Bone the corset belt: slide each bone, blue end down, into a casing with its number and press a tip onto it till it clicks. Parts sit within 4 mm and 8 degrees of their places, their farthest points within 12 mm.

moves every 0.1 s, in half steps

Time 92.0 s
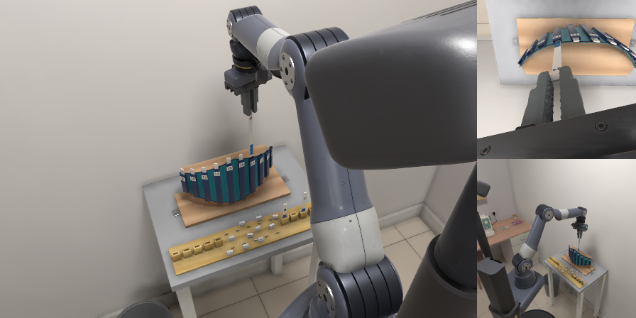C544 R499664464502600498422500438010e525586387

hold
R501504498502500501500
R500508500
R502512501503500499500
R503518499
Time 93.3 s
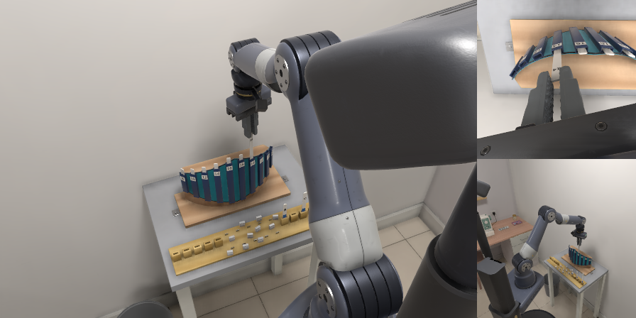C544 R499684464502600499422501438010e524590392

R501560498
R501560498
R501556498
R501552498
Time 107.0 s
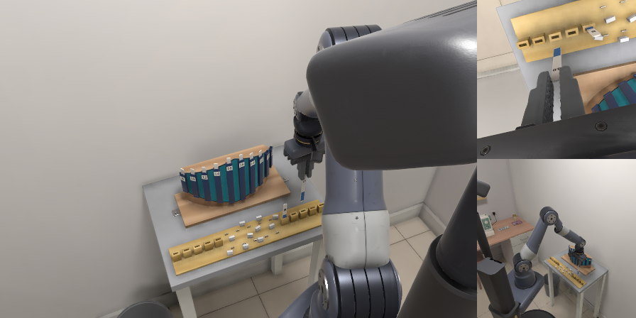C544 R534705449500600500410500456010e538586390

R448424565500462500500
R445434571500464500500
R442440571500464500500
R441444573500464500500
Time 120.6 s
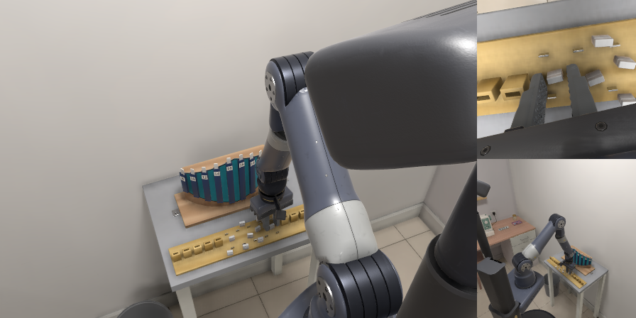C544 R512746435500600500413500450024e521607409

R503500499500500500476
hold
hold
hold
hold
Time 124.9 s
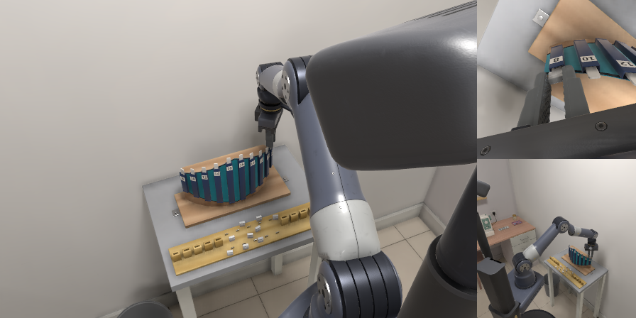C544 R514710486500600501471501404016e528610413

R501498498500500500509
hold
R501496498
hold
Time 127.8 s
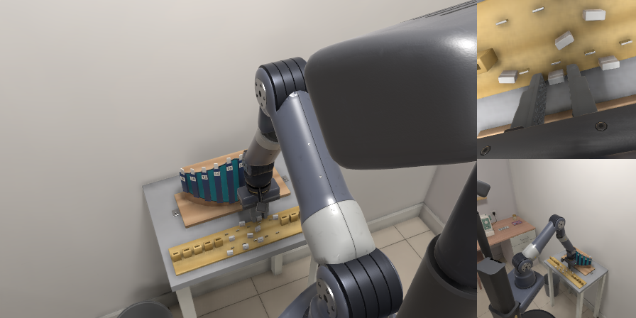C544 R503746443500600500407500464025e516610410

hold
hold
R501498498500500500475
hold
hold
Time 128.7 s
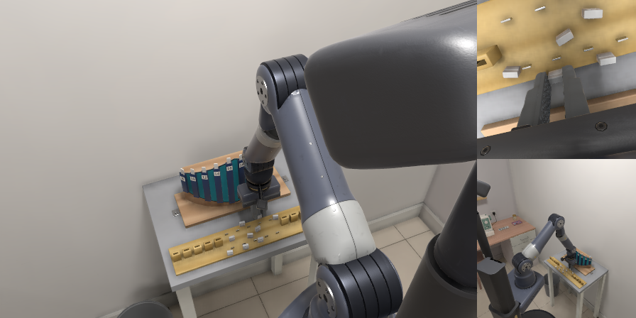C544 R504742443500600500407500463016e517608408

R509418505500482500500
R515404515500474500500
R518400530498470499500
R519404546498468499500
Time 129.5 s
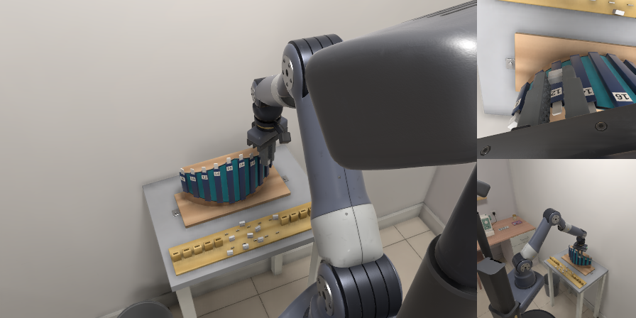C544 R510705464500600500431500427016e527594398

R509456582500468500500
R503474572500468500500
R497496546502470501500
R494506524503476499500
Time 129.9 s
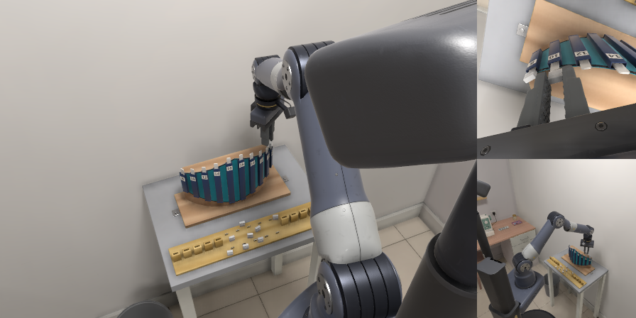C544 R511701477500600500450500413016e528600405

hold
R500500500500498500500
hold
R501498498
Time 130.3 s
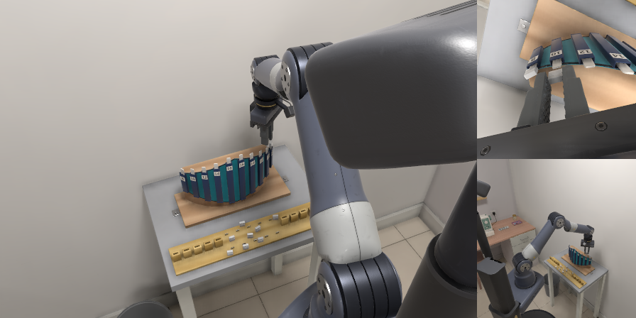C544 R510701478500600500452500412016e527601406

R499502497
R499508497
R501512498
R501514498
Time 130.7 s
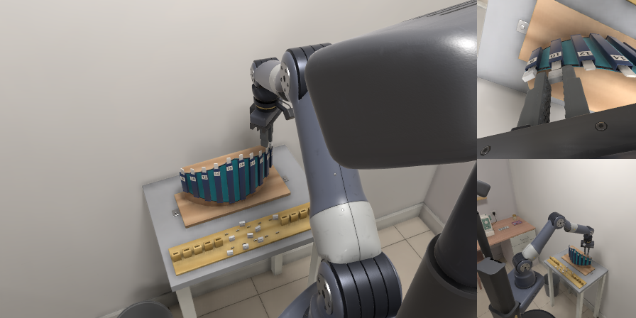C544 R510703477500600500452500412016e527602406

R501516498
R501518498
R501518498
R501518498
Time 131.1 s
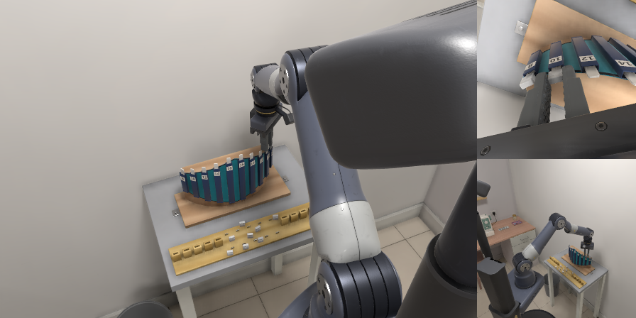C544 R510707477500600500452500412016e527603407

R501512498
hold
R501512498
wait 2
R502504496500500500510
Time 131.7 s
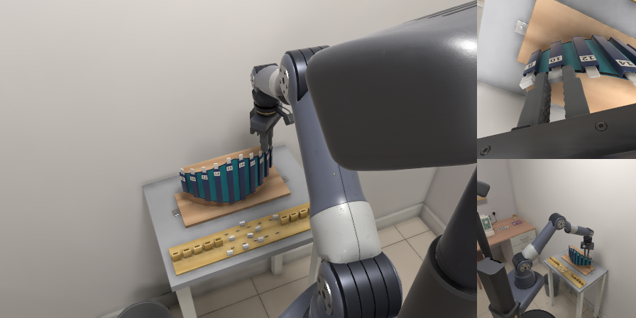C544 R510707477500600500452500412016e527604408

R502498496500500500509
hold
hold
hold
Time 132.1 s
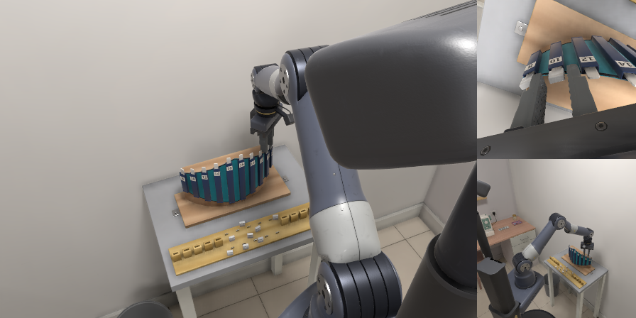C544 R510707477500600500452500412025e527603407

R500496500
R500488500
R500474496
R498444486500504500500
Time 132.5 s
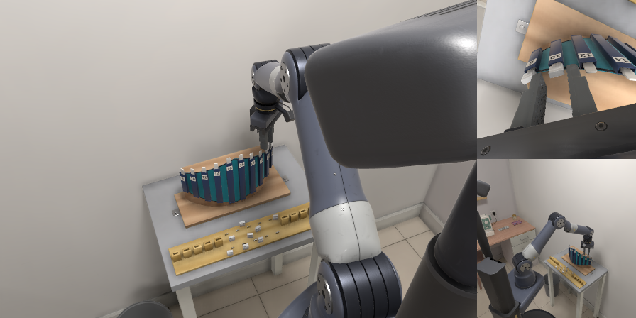C544 R510703477500600500452500412025e527602406

R495428470500508500500
R490454445500512500500
R486494423500516500500
R485534416500516500500
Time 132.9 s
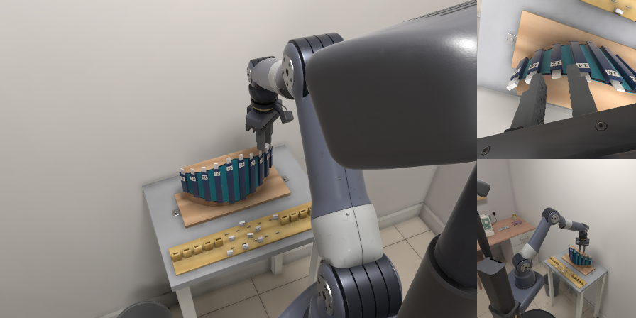C544 R508696464500600501443500418025e527593397

R486558418500516500500
R488574424500516500500
R488578428500516500500
R488584433499516502500
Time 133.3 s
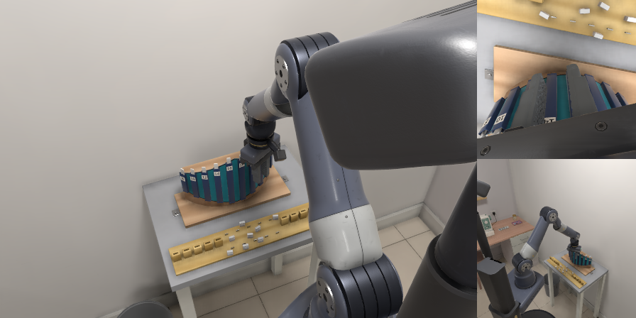C544 R505713448500600501434501425025e524591394

R488586437499516502500
R490590441500516500500
R491588448500516500500
R493582458500516500500
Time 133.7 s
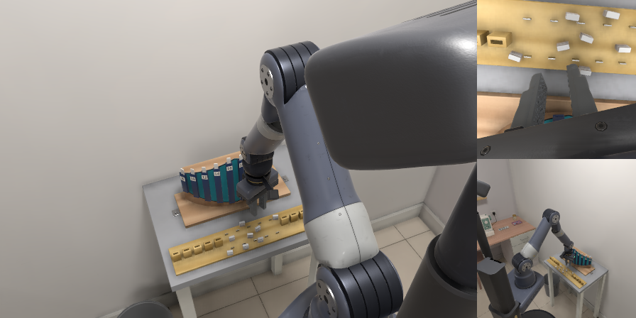C544 R503732436500600500425500434025e518597399

R497572471500516500500
R498556483500512500500
R498538495500506500500
R500526500
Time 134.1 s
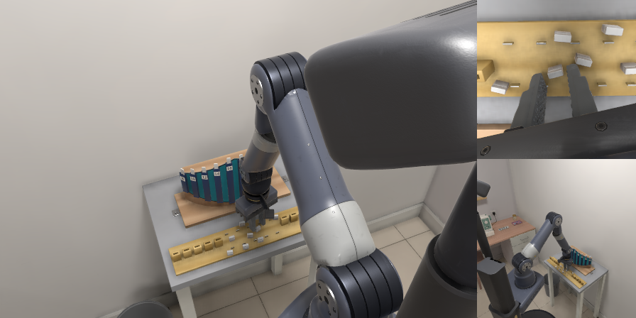C544 R502744433500600500421500439025e514605405

R503520499
R503512499
R502510496500500500500
R500502500
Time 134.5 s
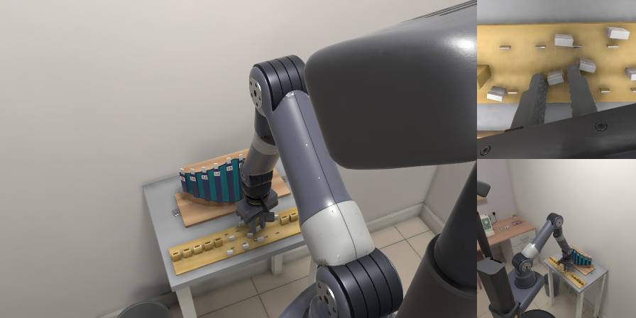C544 R502746433500600500420500439025e514608407

hold
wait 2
R501498498500500500475
hold
hold
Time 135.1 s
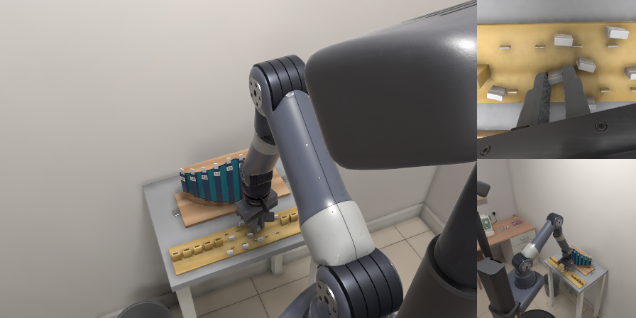C544 R502746433500600500421500439016e514608407

hold
R502488501
R502472501
R503448508500498500500
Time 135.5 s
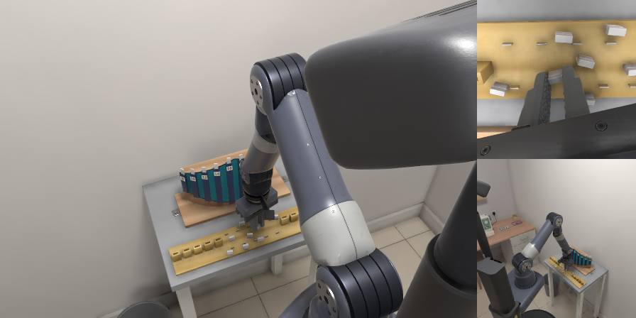C544 R502743434500600500421500439016e514606405

R505422521500494500500
R508408536500492500500
R512404547500490500500
R512408554500490500500
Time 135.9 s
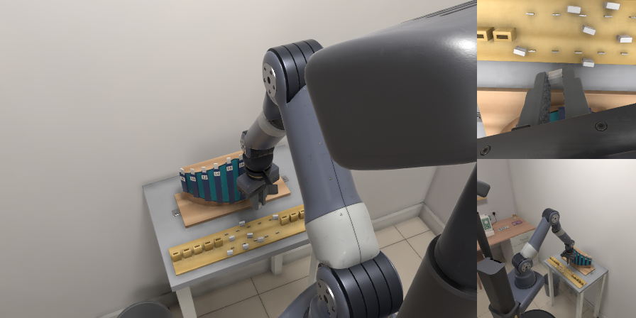C544 R504725441500600500424500435016e520595398

R511412560500490500500
R510416566500490500500
R511420574500490500500
R509430574500490500500
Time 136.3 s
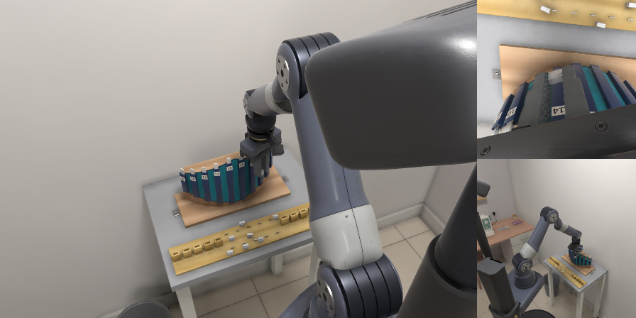C544 R506706455500600500429500429016e525591395

R506438575500490500500
R501458564500490500500
R496484543500492500500
R495498522502494501500
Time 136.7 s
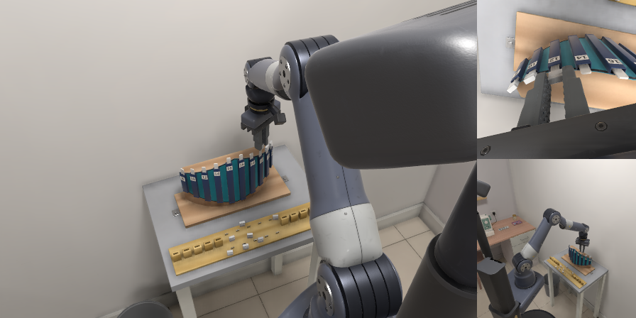C544 R506697469500600499435499424016e526595399

hold
R500500500
hold
hold
hold
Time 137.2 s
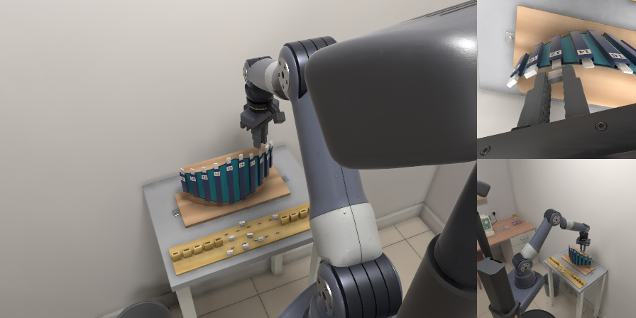C544 R505697470499600500435500424016e526596400

R501506498499498497500
R501512498
R501516498
R501516498
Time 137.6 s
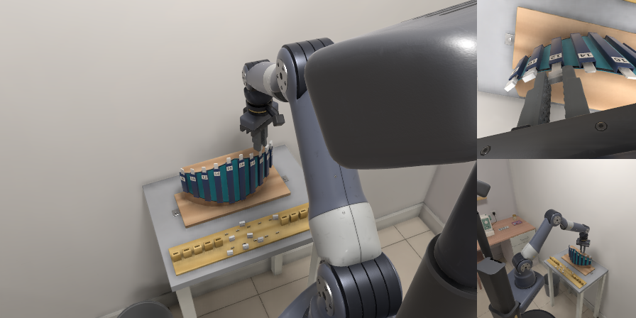C544 R505700470501600500436500423016e525597401

R501516498
R501516498
R501518498
R501516498
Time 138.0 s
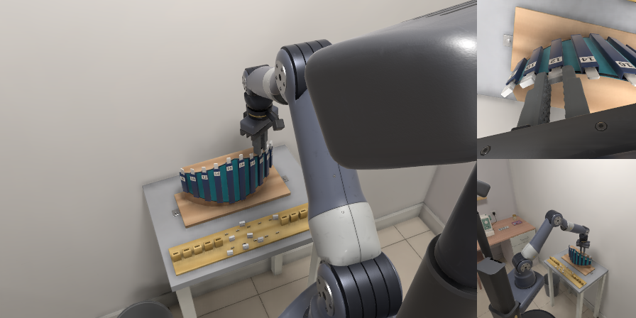C544 R505703470501600500436500423016e525598402

R501512498
hold
hold
R501506498498500499510
R501500498498500499509
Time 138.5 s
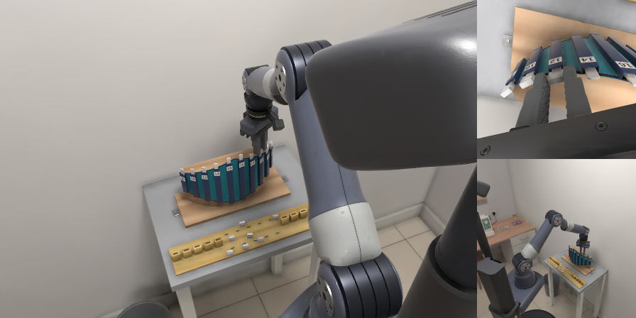C544 R505704470501600499436500423022e525598402

R501498498500500500500
hold
hold
R503496499
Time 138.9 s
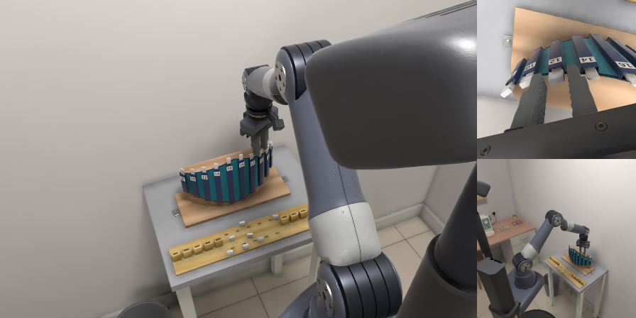C544 R505704470501600500436500423025e525598402

R501486498
R500472496
R501446485500506500500
R501430469500514500500
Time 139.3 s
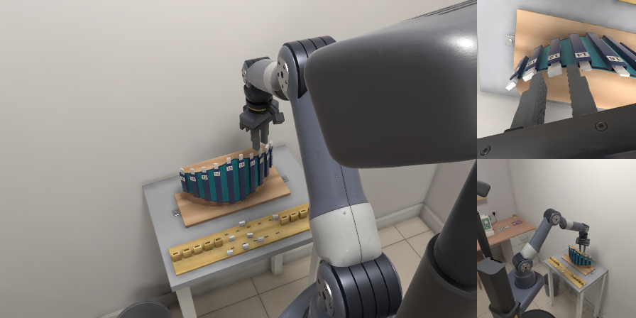C544 R505695468501600500434500425025e525595399

R499458441500518500500
R497502419500520500500
R498542413500522500500
R497564415500524500500
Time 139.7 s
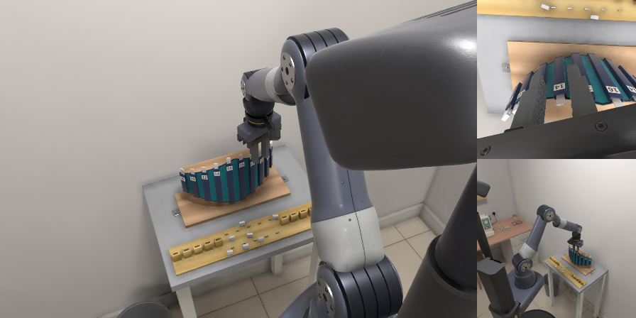C544 R505698451501600500423500437025e526587389

R498576422500522500500
R499582429500522500500
R499588432500522500500
R499588436500522500500
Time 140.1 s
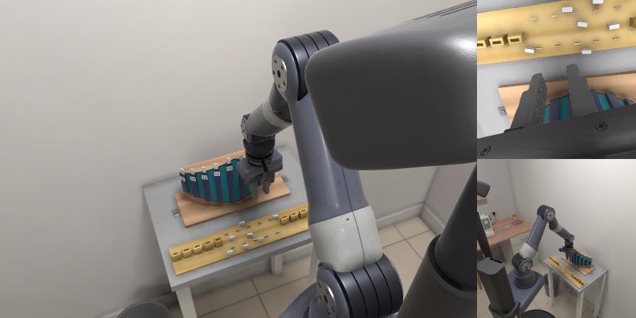C544 R504717436501600500413501450025e523588390

R497590440499522502500
R499590445499522502500
R499584454500522500500
R500578466502522501500
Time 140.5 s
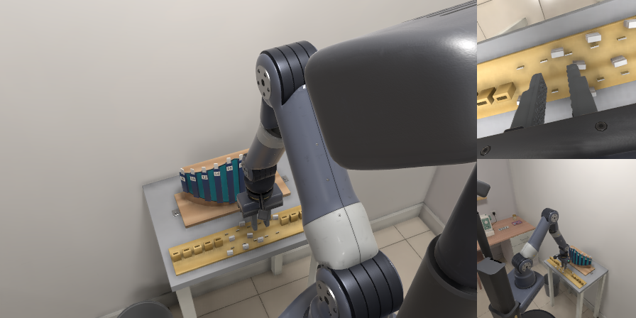C544 R504734426500600500407500464025e517597398

R500560482502516501500
R501540494500510500500
R501528498
R501520498500502500500
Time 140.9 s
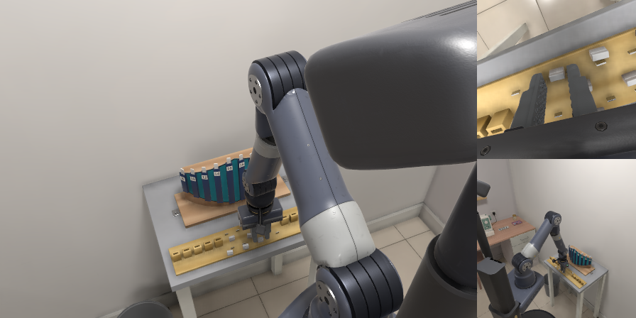C544 R504744424500600500404500472025e513604404

R500510500
hold
R501500498
hold
R501500498500500500475
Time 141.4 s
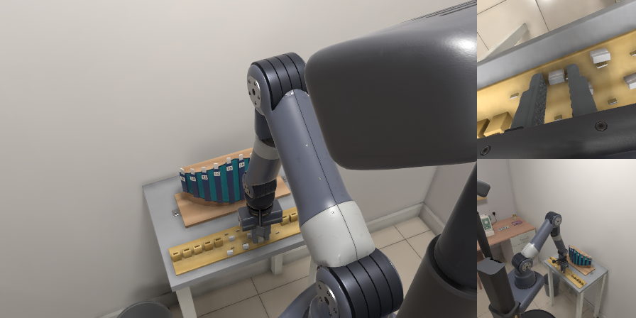C544 R504746424500600500404500473025e513605404

hold
hold
hold
R502496501
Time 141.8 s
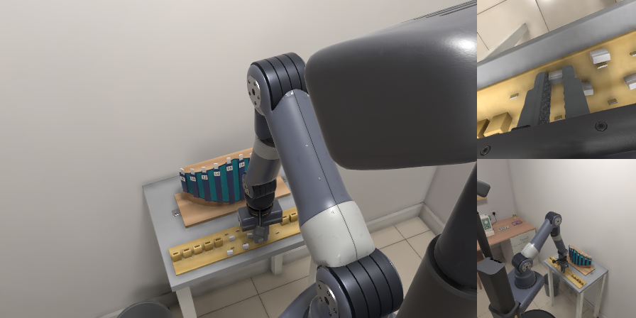C544 R504746424500600500404500473016e513605404

R502484501
R501466503
R500440509500494500500
R499420520500488500500
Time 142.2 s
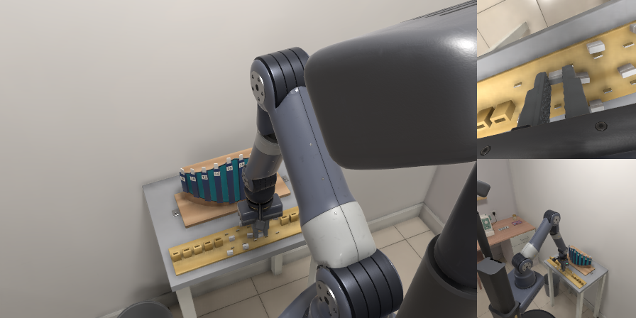C544 R504738425500600500404500471016e515600400

R497412532500486500500
R495414545500486500500
R495418554500486500500
R495420558500484500500
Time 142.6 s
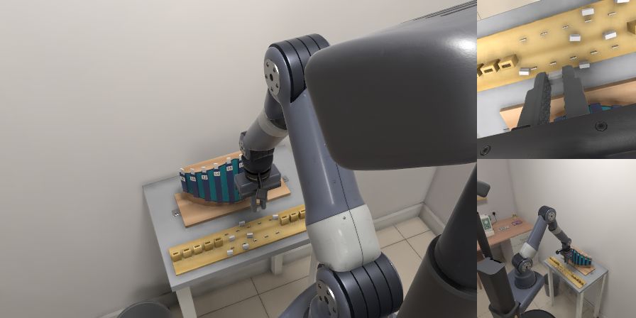C544 R503720434500600500408500461016e521590392

R494424563500484500500
R493426569500486500500
R493432571500486500500
R493436571500484500500
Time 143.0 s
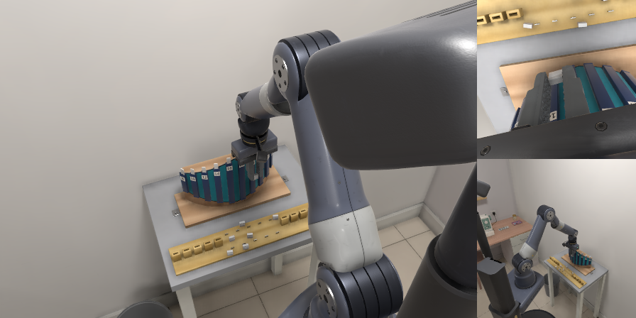C544 R501704449500600500413500451016e523588390

R493442571500484500500
R494454564500484500500
R496472547500484500500
R497488528500486500500
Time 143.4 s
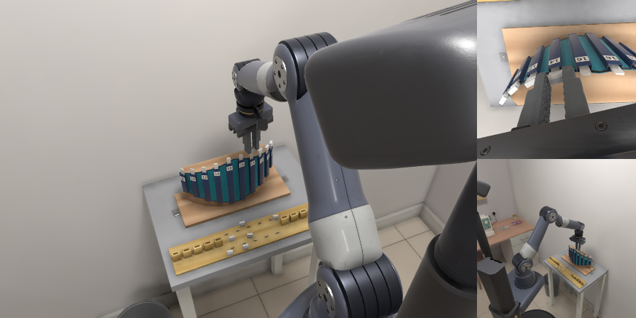C544 R499694461500600500419500441016e523591394

R499496511
R501498503502498501500
hold
hold
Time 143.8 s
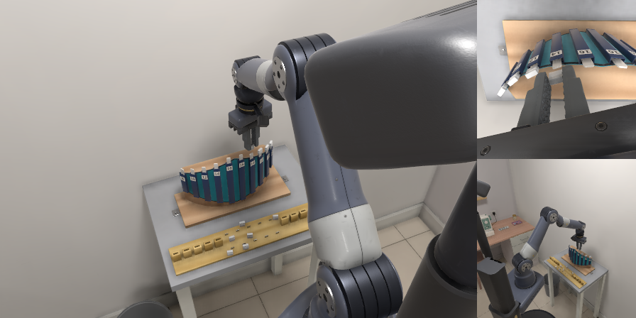C544 R499694464500600500422500438016e523592395

R499506497
R499512497
R501516498498500499500
R501518498
